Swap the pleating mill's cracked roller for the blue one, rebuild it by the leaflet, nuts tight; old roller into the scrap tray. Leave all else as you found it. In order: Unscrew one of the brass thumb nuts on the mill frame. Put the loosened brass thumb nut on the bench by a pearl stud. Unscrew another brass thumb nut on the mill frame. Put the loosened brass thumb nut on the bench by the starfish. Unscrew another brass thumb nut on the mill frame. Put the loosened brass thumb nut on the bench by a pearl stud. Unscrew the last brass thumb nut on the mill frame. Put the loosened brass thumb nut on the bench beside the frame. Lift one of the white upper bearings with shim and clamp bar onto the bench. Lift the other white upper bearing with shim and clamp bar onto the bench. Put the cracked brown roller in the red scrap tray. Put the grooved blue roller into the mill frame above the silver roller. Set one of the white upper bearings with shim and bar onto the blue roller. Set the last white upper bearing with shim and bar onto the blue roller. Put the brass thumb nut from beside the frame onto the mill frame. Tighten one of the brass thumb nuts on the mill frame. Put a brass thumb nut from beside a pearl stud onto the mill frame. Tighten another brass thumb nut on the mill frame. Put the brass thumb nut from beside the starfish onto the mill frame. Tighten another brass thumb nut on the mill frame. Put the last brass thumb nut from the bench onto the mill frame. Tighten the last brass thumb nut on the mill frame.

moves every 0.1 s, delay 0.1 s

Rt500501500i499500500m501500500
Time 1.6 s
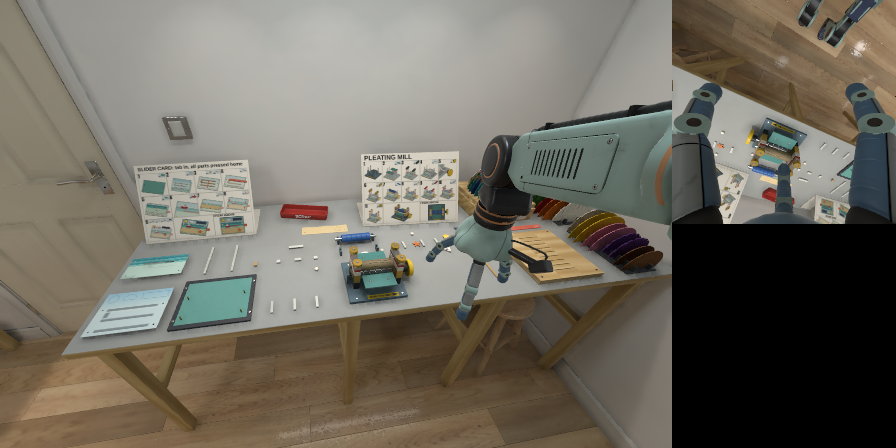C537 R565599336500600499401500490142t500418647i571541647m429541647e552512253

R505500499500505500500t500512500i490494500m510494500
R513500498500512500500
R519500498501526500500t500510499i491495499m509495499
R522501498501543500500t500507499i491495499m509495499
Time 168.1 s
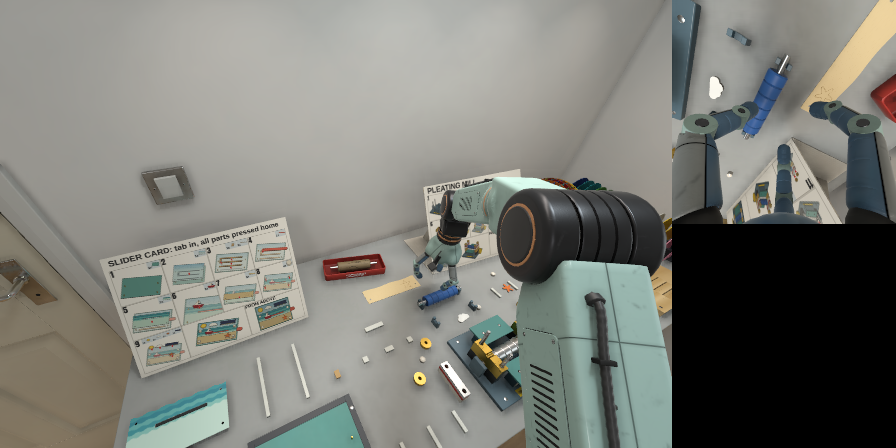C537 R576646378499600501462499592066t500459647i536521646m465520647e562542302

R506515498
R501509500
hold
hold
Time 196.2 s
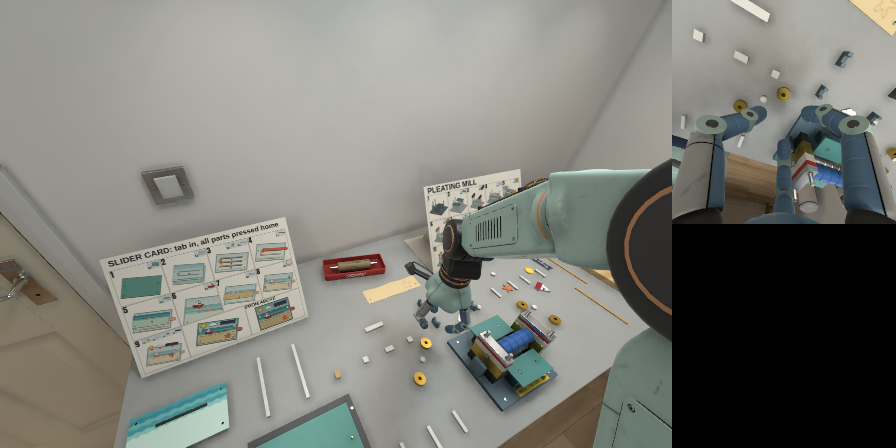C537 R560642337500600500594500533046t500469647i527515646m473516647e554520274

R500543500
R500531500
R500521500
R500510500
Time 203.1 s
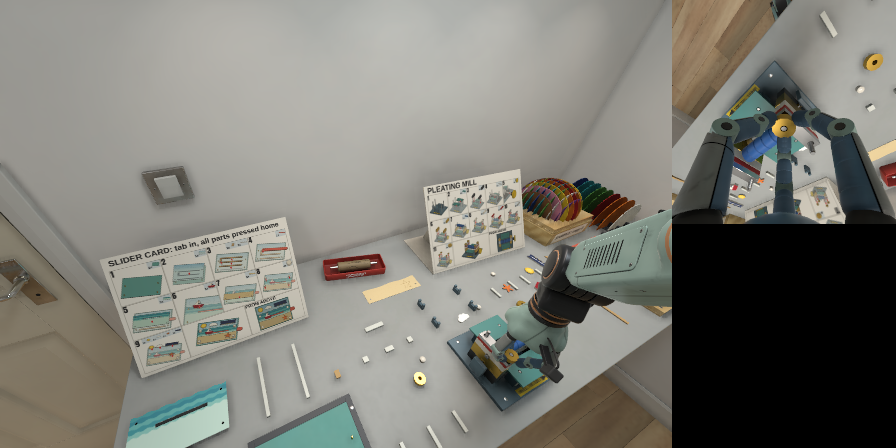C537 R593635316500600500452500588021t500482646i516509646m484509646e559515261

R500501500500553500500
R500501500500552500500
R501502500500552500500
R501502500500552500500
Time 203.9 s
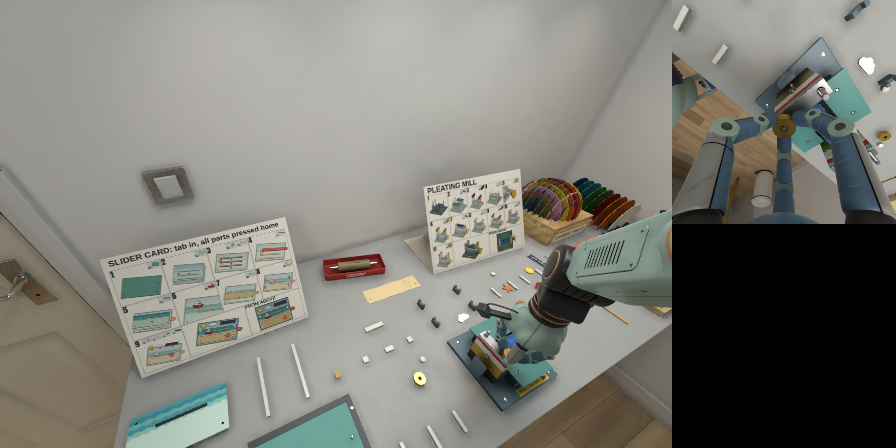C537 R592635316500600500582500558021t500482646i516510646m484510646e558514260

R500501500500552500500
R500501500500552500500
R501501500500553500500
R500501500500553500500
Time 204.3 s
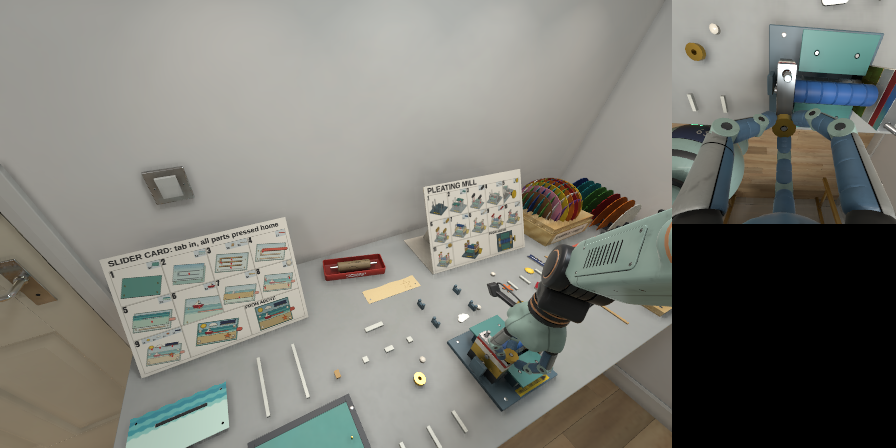C537 R592635316500600500599500485021t500482646i516509646m484509646e558515261

R500501500501552500500
R500501500501552500500
R500501500500552500500
R500501500500552501500
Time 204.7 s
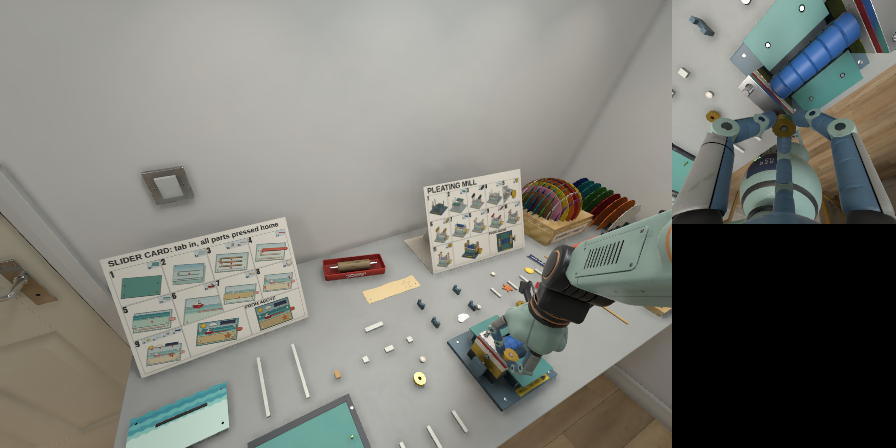C537 R593635316500600500560500420021t500482646i516510646m484509646e558514260

R500501500500552501500
R500501500500548500500
R500501500500531500500
hold
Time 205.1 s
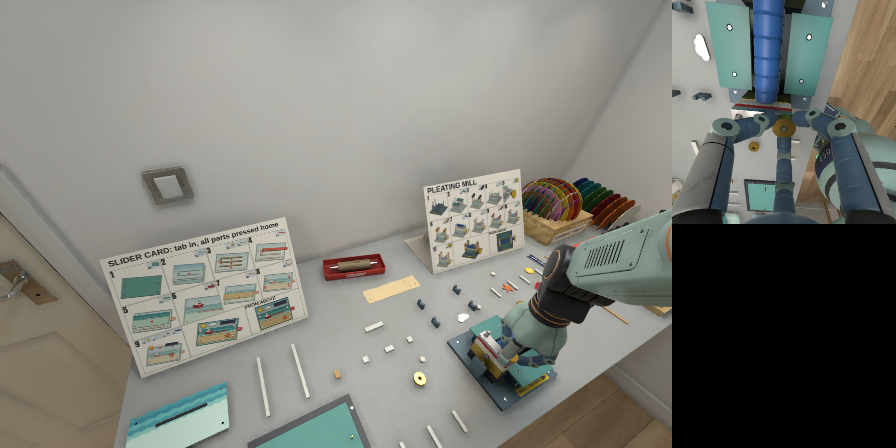C537 R593635316500600500493500400021t500482646i516510646m484510646e559515261

Ri482490490m516487490
hold
Rt500511495i486492493m513490493
R500501500500499500500t500504498i495497498m505497498
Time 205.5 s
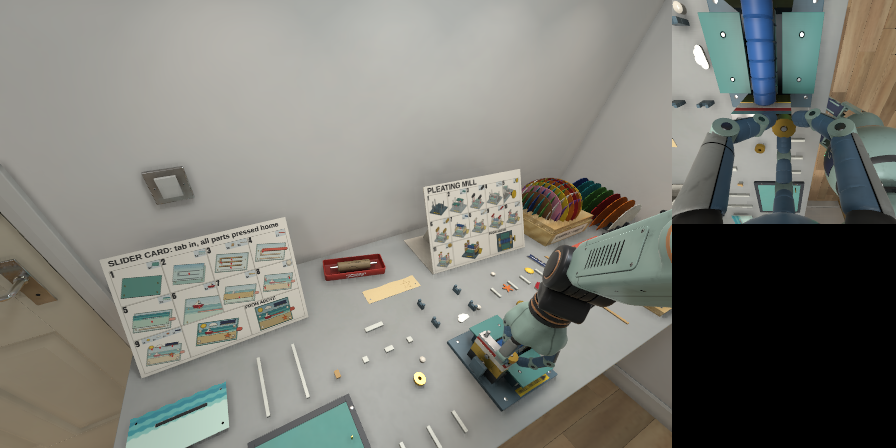C537 R593635316500600500488500401021t500482646i516510646m484509646e558514260

R500501500500498500500t500499500i501500500m499501500
R500500500500495500500t500497500i503502500m498502500
R500500500500489500500t500495500i504502500m496503500
R500500500500473500500t500494500i505503500m495503500
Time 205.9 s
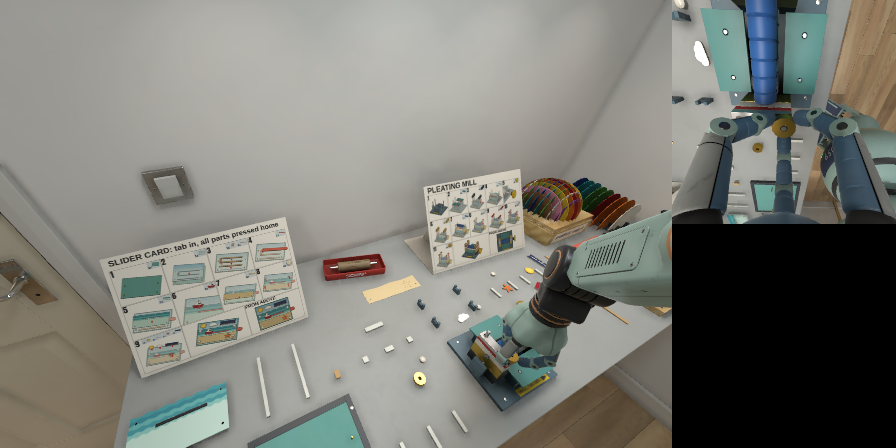C537 R593635316500600500494500400026t500479646i519511646m482511647e558514260

R500500500500457499500i503502500m496502500
R500500500500448499500
R500500500500447500500
R500500500500448500500
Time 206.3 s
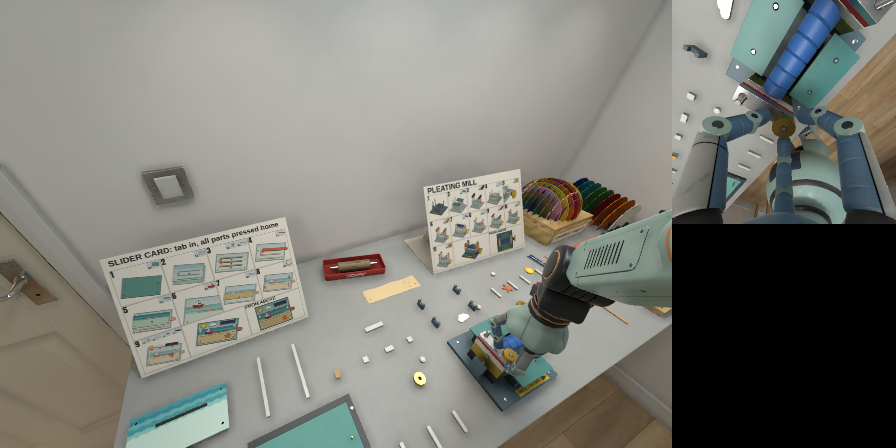C537 R593635316500600500555500416036t500474646i522513646m478513647e558514260

R500500500500447499500
R500500500500447499500
R500500500500447500500
R500500500500447500500
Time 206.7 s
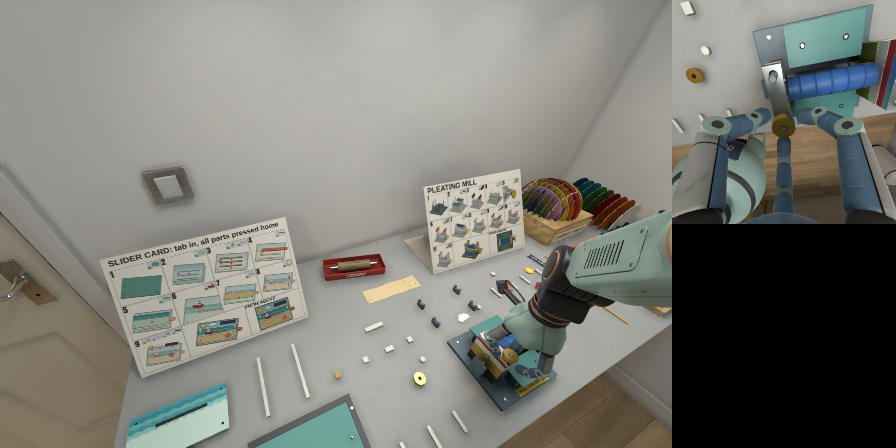C537 R593635316500600500598500481036t500474646i522513646m477513647e558514260

R500500500500448500500
R500500500499447500500
R500500500500447499500
R500500500500448499500
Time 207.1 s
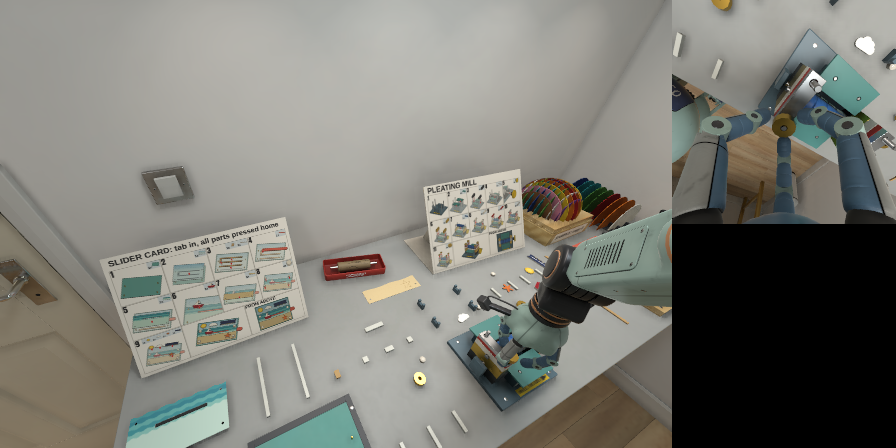C537 R593635316500600500583500556036t500474646i522513646m477513647e559515260

R500500500500447500500
R500500500500447500500
R500500500500448500500
R500500500500448499500
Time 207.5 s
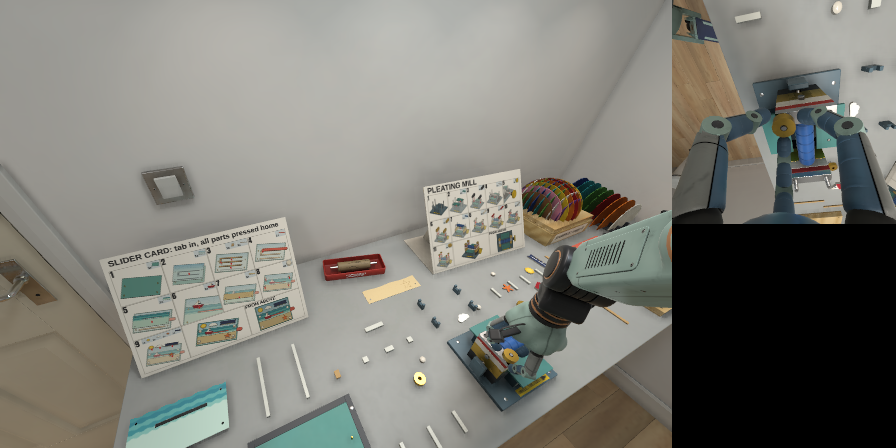C537 R592635316500600501518500598036t500474646i522513646m477513647e558514260

R500500500500448499500
R500500500500447499500
R500500500499447500500
R500500500499447500500
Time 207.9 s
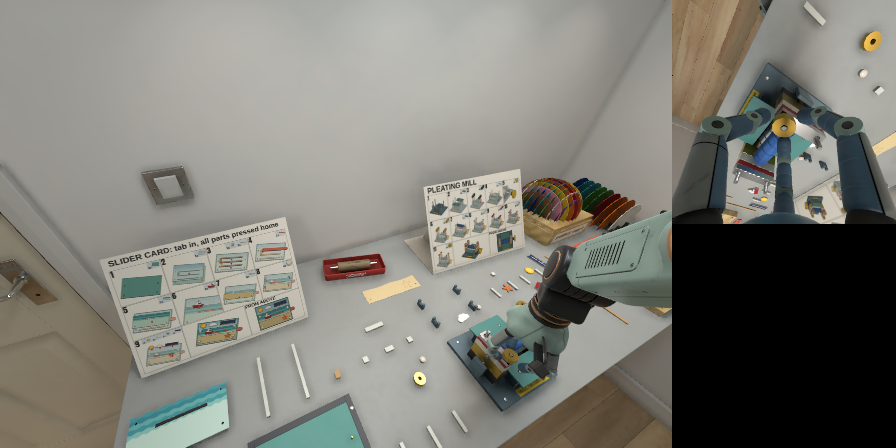C537 R593635316500600501443500582036t500474646i522513646m477513647e558514260

R500500500500448500500
R500500500500447499500
R500500500500447499500
R500500500500447500500
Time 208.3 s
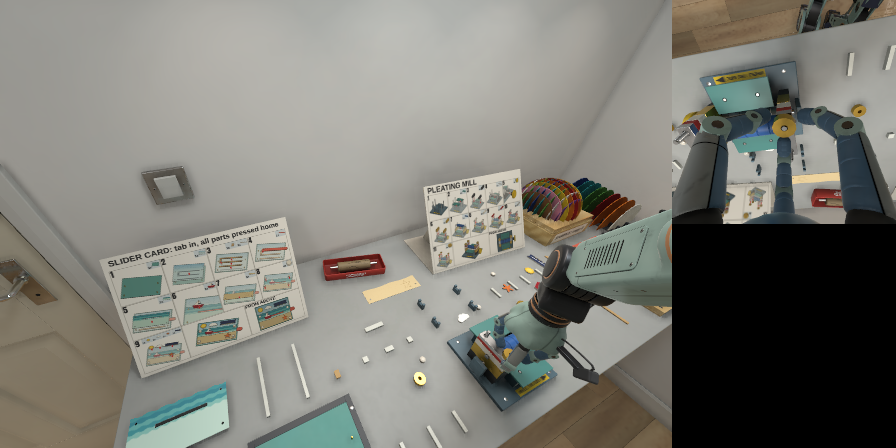C537 R593635316500600500402500518036t500474646i522513646m477513647e558515261

R500500500500447500500
R500500500500447500500
R500500500500451499500
R500500500500470500500
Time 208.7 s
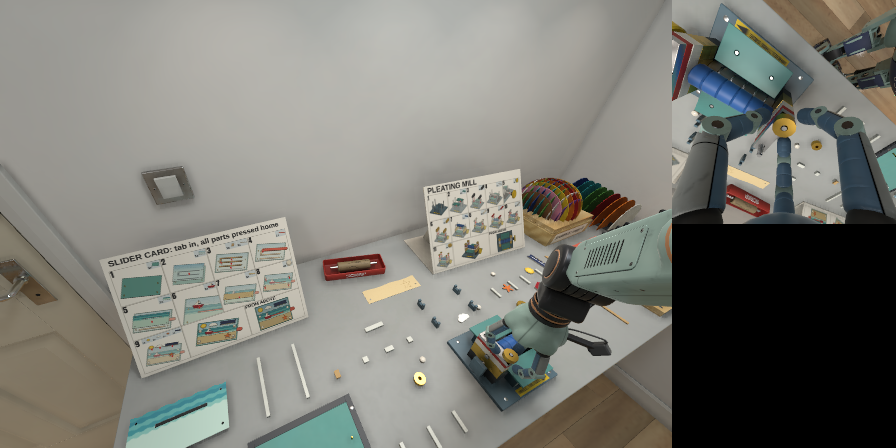C537 R593635316500600500423500436036t500474646i522513646m477513647e558515260

R500500500500489500500
hold
hold
Rt500506500i496497500m505497500
Rt500502500i499499500m502499500
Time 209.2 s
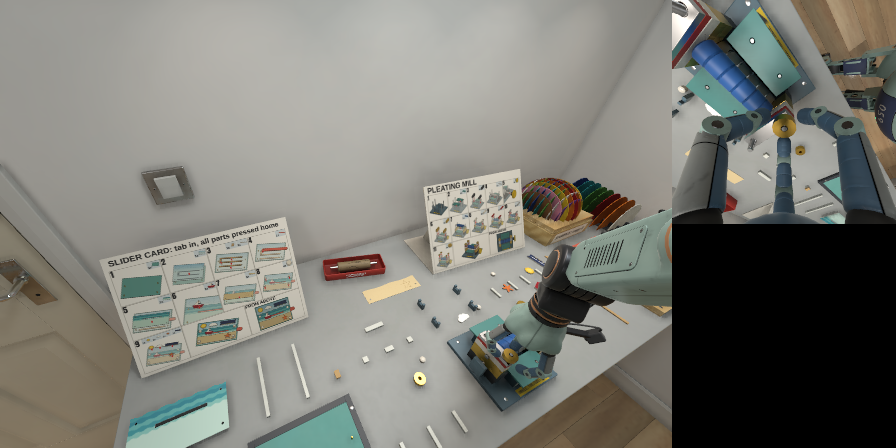C537 R593635316500600500430500429036t500474646i522513646m477513647e558515261

R500500500500501500500t500506498i492495497m508495497
R500500500500502500500t500505500i496498500m504497500
R500500500500505500500t500504501
R500500500500510500500t500499500i500500501m501500500
